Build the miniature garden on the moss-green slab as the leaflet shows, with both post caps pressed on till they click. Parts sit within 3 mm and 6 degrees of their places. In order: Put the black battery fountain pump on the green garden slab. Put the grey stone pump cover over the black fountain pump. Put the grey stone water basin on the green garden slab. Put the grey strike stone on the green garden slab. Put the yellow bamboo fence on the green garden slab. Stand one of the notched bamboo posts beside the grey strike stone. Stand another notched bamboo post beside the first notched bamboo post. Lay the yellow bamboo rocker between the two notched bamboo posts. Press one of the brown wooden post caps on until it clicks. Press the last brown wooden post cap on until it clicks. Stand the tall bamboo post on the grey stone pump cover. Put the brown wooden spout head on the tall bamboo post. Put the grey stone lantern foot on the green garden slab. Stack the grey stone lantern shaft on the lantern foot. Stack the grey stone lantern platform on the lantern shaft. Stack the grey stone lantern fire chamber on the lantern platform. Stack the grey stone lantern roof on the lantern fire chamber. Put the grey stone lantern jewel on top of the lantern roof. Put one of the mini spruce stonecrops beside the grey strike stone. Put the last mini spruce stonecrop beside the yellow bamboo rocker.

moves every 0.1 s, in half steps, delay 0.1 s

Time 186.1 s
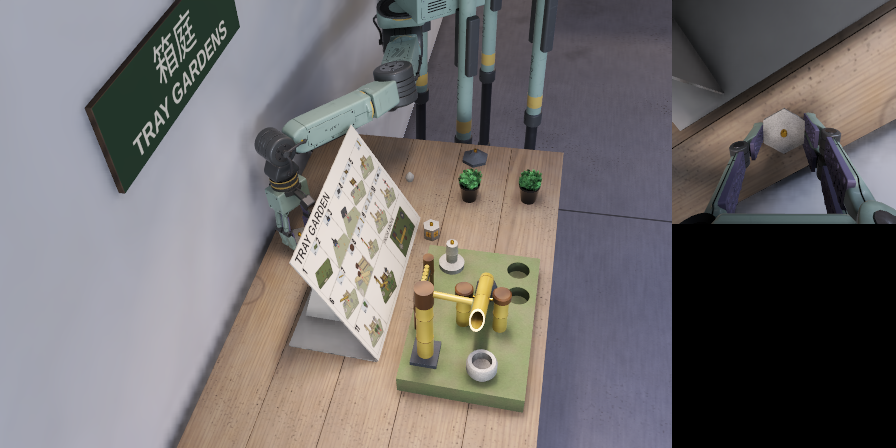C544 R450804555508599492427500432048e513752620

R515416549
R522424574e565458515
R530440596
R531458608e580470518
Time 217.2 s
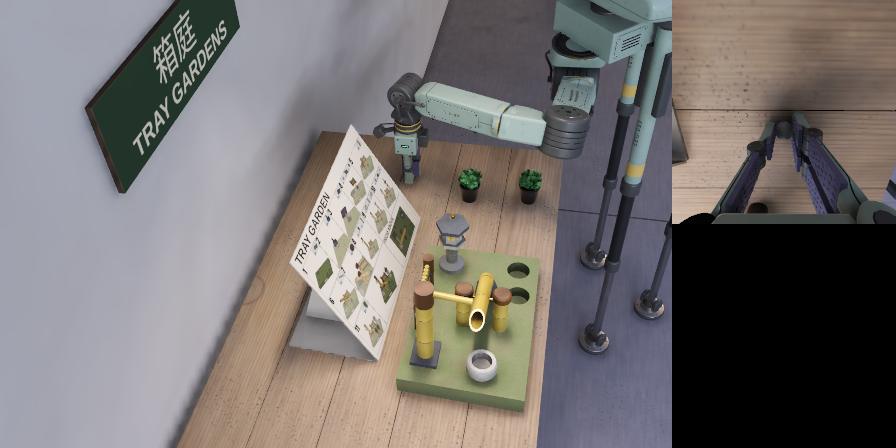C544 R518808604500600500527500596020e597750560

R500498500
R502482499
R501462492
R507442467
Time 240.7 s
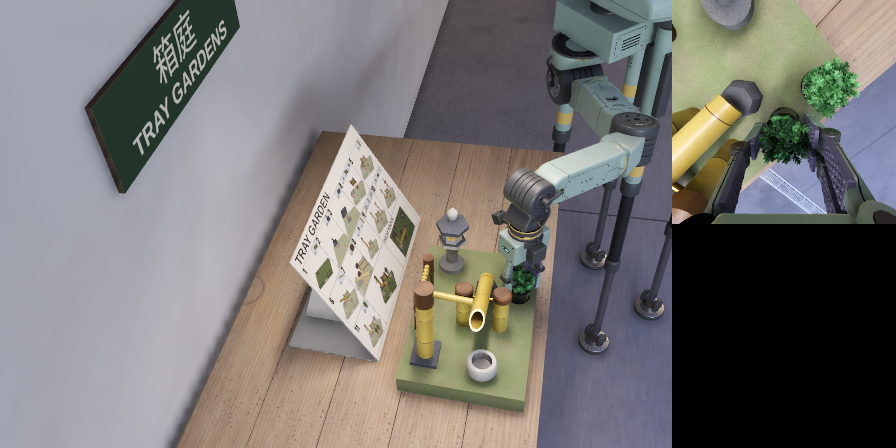C544 R566793496500600500587500549048e631754554

R500510500
R500510500
R500510500
R500508500
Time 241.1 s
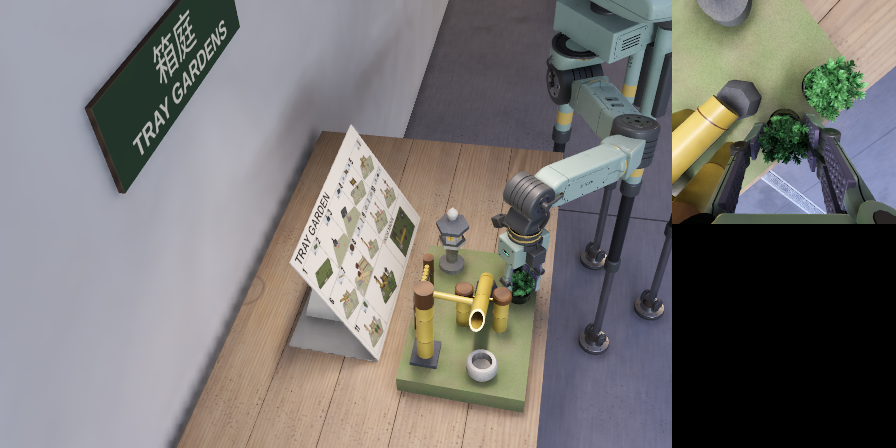C544 R566795496500600500587500549048e632755554

hold
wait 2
R501500502500500500519
hold
R500500500
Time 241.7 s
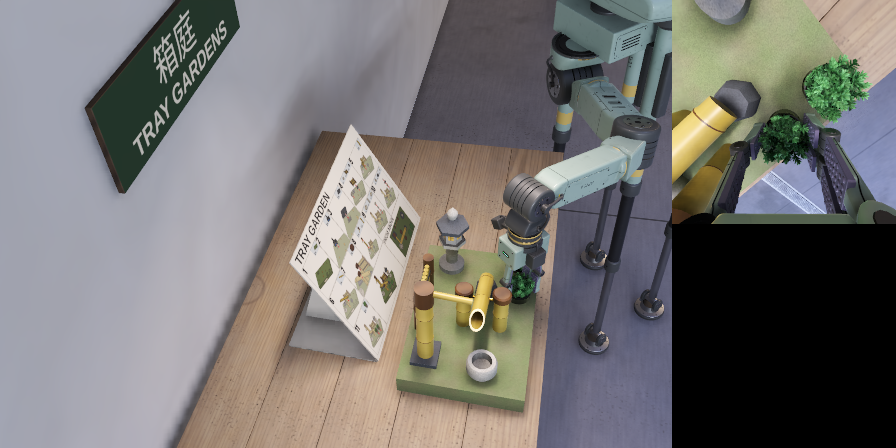C544 R566796496500600500587500549048e632755554

hold
hold
hold
hold
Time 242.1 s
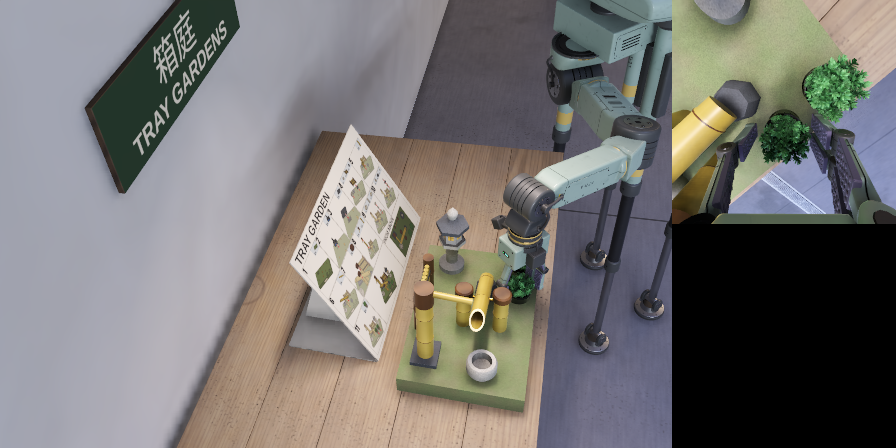C544 R566796496500600500587500549067e632755554

R500498500
R500490500
R500474500
R500448500500502500500
R501422502500508500500
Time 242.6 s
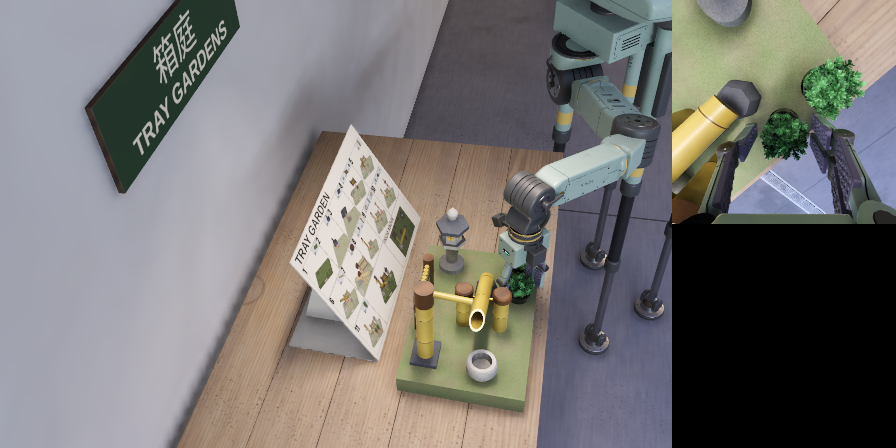C544 R566793496500600500587500549067e632754554

R512414506500526500500
R530422512500552500500
R542436518500570500500
R544450521500574500500
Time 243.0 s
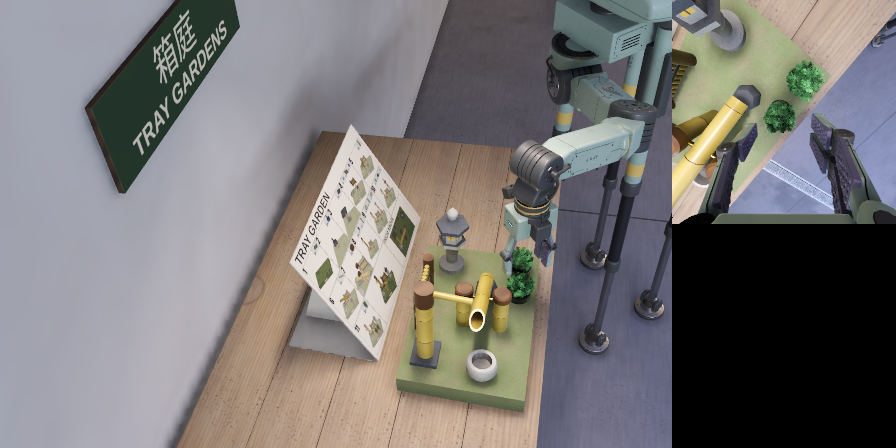C544 R569776498500600500596500529067e630746557

R544460521500576500500
R546464520502576499500
R550466522502574499500
R555468525502574499500
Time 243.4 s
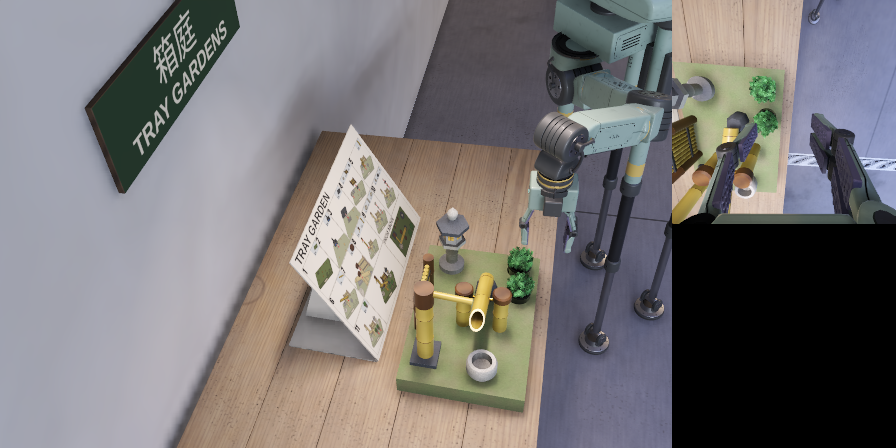C544 R579766502500600500596500473067e639742559

R551478523500564500500
R539496518500544500500e540498512
R524506511502526499500
R511506504502510499500
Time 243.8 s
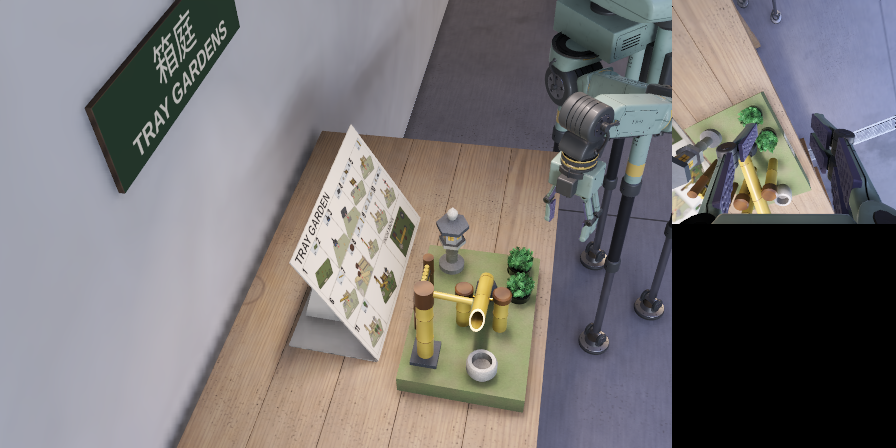C544 R590762507500600499574500432067e649741562

R501502502
hold
hold
hold
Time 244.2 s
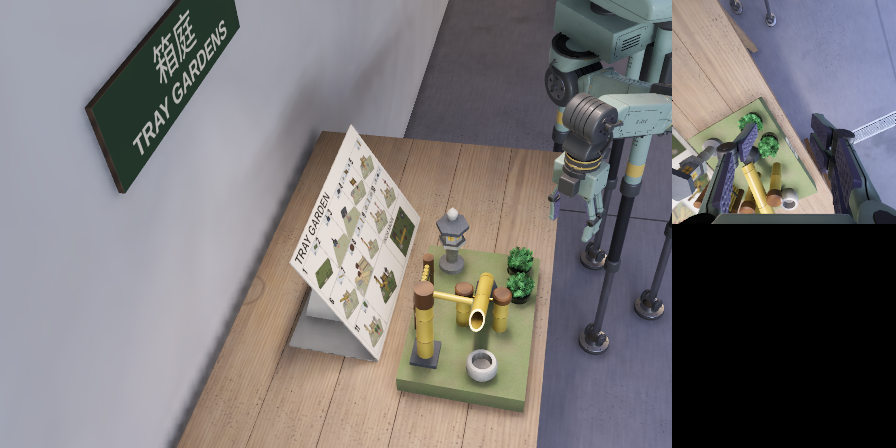C544 R591763507500600500570500429067e651741562

hold
hold
hold
hold
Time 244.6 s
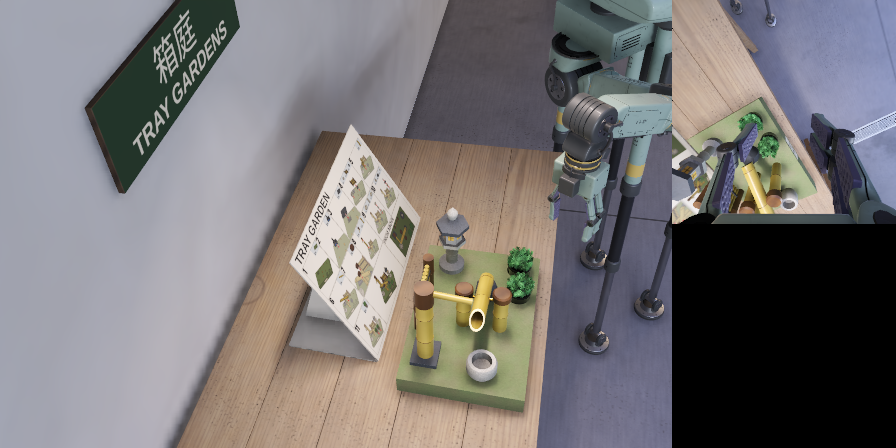C544 R591763507500600500571500429067e651741562

hold
hold
hold
hold
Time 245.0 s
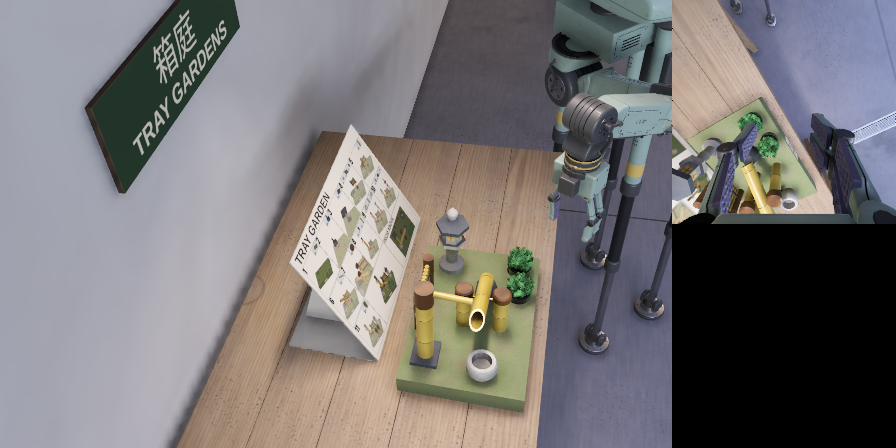C544 R591763507500600500571500429067e651741562

done
